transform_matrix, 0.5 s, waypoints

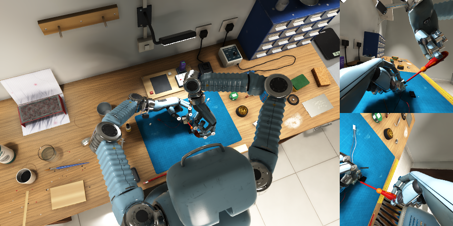R 334 -141 155, -34 64 -69, -56 -72 -40, 15, tips 16 73 126, 25 103 127, 7 104 127, -10 65 57, -22 62 51. L 444 -136 53, -72 -28 -63, -19 96 -20, 16, tips 15 -73 127, 27 -104 128, 8 -106 127, -9 -64 58, -22 -62 51. Camera 100 156 1187, 32 -19 -93, -34 -94 8
right matrix: 0.755 -0.563 -0.337 0.334 -0.250 -0.722 0.645 -0.141 -0.606 -0.403 -0.686 0.155; gripper: 0.015; thumb: 0.016 0.073 0.126; index: 0.025 0.103 0.127; middle: 0.007 0.104 0.127; ring: -0.010 0.065 0.057; little: -0.022 0.062 0.051
left matrix: -0.666 -0.194 -0.720 0.444 0.024 0.959 -0.281 -0.136 0.745 -0.205 -0.635 0.053; gripper: 0.016; thumb: 0.015 -0.073 0.127; index: 0.027 -0.104 0.128; middle: 0.008 -0.106 0.127; ring: -0.009 -0.064 0.058; little: -0.022 -0.062 0.051

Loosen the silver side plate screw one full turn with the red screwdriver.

right matrix: 0.755 -0.562 -0.337 0.336 -0.250 -0.722 0.645 -0.141 -0.606 -0.403 -0.686 0.152; gripper: 0.001; thumb: 0.018 0.086 0.121; index: 0.025 0.094 0.125; middle: 0.006 0.094 0.125; little: -0.021 0.062 0.051
left matrix: -0.668 -0.194 -0.718 0.443 0.019 0.961 -0.277 -0.137 0.744 -0.199 -0.638 0.049; gripper: 0.002; thumb: 0.017 -0.088 0.121; index: 0.025 -0.094 0.125; middle: 0.007 -0.095 0.125; ring: -0.010 -0.064 0.058; little: -0.021 -0.062 0.051
